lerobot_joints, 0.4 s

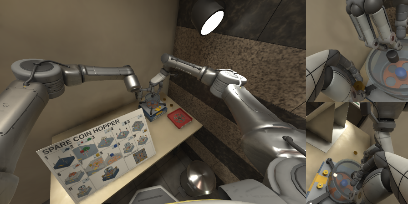R joints 72 41 -60 70 112 -77 -65, 710 -136 167, 0 0 -100, -23 97 0, 10, tips 16 37 134, 25 63 135, 6 64 135, -11 64 132. L joints 91 31 -95 74 -116 52 -110, 713 -13 127, -1 0 -100, -99 13 0, 18, tips 16 -35 134, 25 -68 135, 6 -70 135, -11 -63 131. Torso joints 764. Base. Head -10 44. Camera 134 -14 647, 71 -12 -70, -17 -99 0
{"right_j1.pos": 72.0, "right_j2.pos": 41.1, "right_j3.pos": -59.5, "right_j4.pos": 69.9, "right_j5.pos": 112.3, "right_j6.pos": -76.8, "right_j7.pos": -65.4, "right_grip.pos": 9, "right_thumb_x.pos": 16.4, "right_thumb_y.pos": 37.4, "right_thumb_z.pos": 134.1, "right_index_x.pos": 24.6, "right_index_y.pos": 62.8, "right_index_z.pos": 135.2, "right_middle_x.pos": 6.3, "right_middle_y.pos": 63.7, "right_middle_z.pos": 135.2, "right_ring_x.pos": -11.0, "right_ring_y.pos": 64.1, "right_ring_z.pos": 131.7, "left_j1.pos": 90.5, "left_j2.pos": 30.6, "left_j3.pos": -94.5, "left_j4.pos": 74.5, "left_j5.pos": -116.0, "left_j6.pos": 52.1, "left_j7.pos": -110.4, "left_grip.pos": 18, "left_thumb_x.pos": 15.9, "left_thumb_y.pos": -34.5, "left_thumb_z.pos": 134.2, "left_index_x.pos": 24.8, "left_index_y.pos": -68.1, "left_index_z.pos": 135.2, "left_middle_x.pos": 6.2, "left_middle_y.pos": -69.7, "left_middle_z.pos": 135.5, "left_ring_x.pos": -11.2, "left_ring_y.pos": -63.2, "left_ring_z.pos": 131.4, "t1.pos": 763.9, "forward.pos": 0.0, "left.pos": 0.0, "turn_left.pos": 0.0, "pan.pos": -9.6, "tilt.pos": 44.0}

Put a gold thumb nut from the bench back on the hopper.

{"right_j1.pos": 71.1, "right_j2.pos": 40.4, "right_j3.pos": -59.7, "right_j4.pos": 68.7, "right_j5.pos": 112.1, "right_j6.pos": -76.5, "right_j7.pos": -66.6, "right_grip.pos": 10, "right_thumb_x.pos": 15.8, "right_thumb_y.pos": 37.4, "right_thumb_z.pos": 134.3, "right_index_x.pos": 25.7, "right_index_y.pos": 64.4, "right_index_z.pos": 136.0, "right_middle_x.pos": 6.8, "right_middle_y.pos": 63.6, "right_middle_z.pos": 135.7, "right_ring_x.pos": -11.0, "right_ring_y.pos": 64.0, "right_ring_z.pos": 131.8, "left_j1.pos": 90.3, "left_j2.pos": 30.4, "left_j3.pos": -94.5, "left_j4.pos": 73.7, "left_j5.pos": -115.7, "left_j6.pos": 51.8, "left_j7.pos": -111.1, "left_grip.pos": 3, "left_thumb_x.pos": 16.0, "left_thumb_y.pos": -49.2, "left_thumb_z.pos": 130.0, "left_index_x.pos": 23.7, "left_index_y.pos": -60.0, "left_index_z.pos": 133.0, "left_middle_x.pos": 6.0, "left_middle_y.pos": -62.7, "left_middle_z.pos": 133.2, "left_ring_x.pos": -11.2, "left_ring_y.pos": -63.2, "left_ring_z.pos": 131.4, "t1.pos": 762.7, "forward.pos": 0.1, "left.pos": 0.1, "turn_left.pos": 0.0, "pan.pos": -9.7, "tilt.pos": 44.1}
